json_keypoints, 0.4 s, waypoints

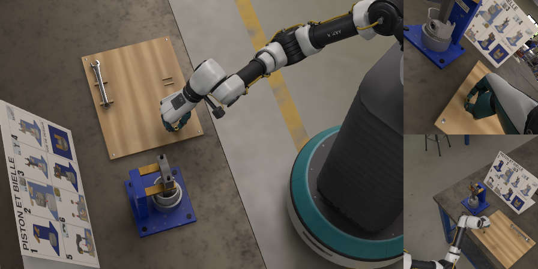R 540 -477 18, 0 0 -100, 93 -38 0, 1, tips 15 35 124, 16 59 126, 6 44 67, -9 40 59, -21 40 53. Base. Camera 1172 132 1751, -34 -28 -90, -67 74 3
{"arm": {"points": [539.9, -476.8, 138.1, 529.9, -473.2, 18.1, 549.4, -481.2, 18.1], "thumb": [14.9, 35.2, 124.1], "index": [15.7, 58.5, 125.6], "middle": [6.2, 44.0, 66.9], "ring": [-9.4, 39.7, 58.8], "little": [-20.9, 39.8, 53.4]}, "base": [0.0, 0.0, 0.000]}

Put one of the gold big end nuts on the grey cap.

{"arm": {"points": [553.1, -469.6, 187.1, 543.9, -466.0, 67.1, 562.2, -474.0, 67.1], "thumb": [16.0, 44.3, 121.4], "index": [16.7, 50.0, 122.8], "middle": [6.2, 44.0, 63.3], "ring": [-10.4, 40.9, 56.4], "little": [-20.6, 40.2, 52.0]}}
